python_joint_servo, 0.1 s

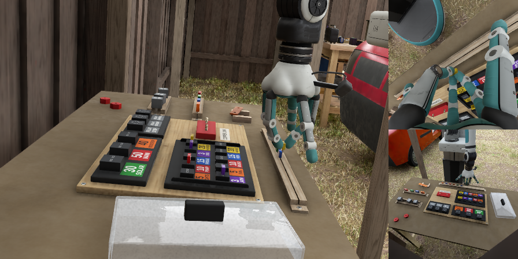R joints -30 35 127 0 17 32, 401 201 920, 0 0 -100, 100 -4 0, 3, tips 0 -9 146, 101 -33 140, 6 8 147, -6 7 147, -100 -33 140. Torso joints 814. Base. Camera 592 1028 1153, -3 -96 -26, -100 0 8
arm.servo_j([-0.529, 0.616, 2.221, 0.006, 0.304, 0.561])
arm.gripper.move(0.003)
arm.move_thumb(0.000, -0.009, 0.146)
arm.move_index(0.101, -0.033, 0.140)
arm.move_middle(0.006, 0.008, 0.147)
arm.move_ring(-0.006, 0.007, 0.147)
arm.move_little(-0.100, -0.033, 0.140)
torso.move(0.814)
base.move(0.000, 0.000, 0.000)

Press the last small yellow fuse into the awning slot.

arm.servo_j([-0.471, 0.597, 2.163, 0.005, 0.383, 0.505])
arm.gripper.move(0.000)
arm.move_thumb(0.000, 0.003, 0.139)
arm.move_index(0.100, -0.033, 0.140)
arm.move_middle(-0.001, -0.001, 0.141)
arm.move_ring(0.002, -0.002, 0.140)
arm.move_little(-0.100, -0.032, 0.140)
